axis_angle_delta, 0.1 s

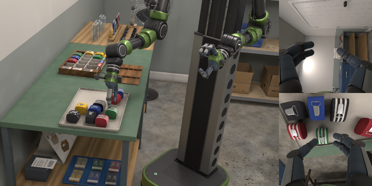R 596 -128 82, -1 -1 -100, -85 -53 1, 39, tips 0 -29 145, 12 28 147, -12 28 147. L 442 222 348, 99 -6 16, 17 11 -98, 55, tips 0 37 135, 12 -35 135, -12 -36 136. Base. Camera 1642 871 845, -70 -56 -44, -65 76 7

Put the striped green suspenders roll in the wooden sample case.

right position: 0.6 1.2 -0.6; rotation: 0.11 0.10 -0.99 1.7; gripper: 3.9; thumb: 0.0 -0.1 0.0; index: 0.0 0.0 0.0; middle: 0.0 0.0 0.0
left position: 0.0 0.0 0.0; rotation: 0.61 -0.28 -0.75 0.1; gripper: 5.5; thumb: 0.0 0.0 0.0; index: 0.0 0.0 0.0; middle: 0.0 0.0 0.0
base: 0.0 0.0 0.0
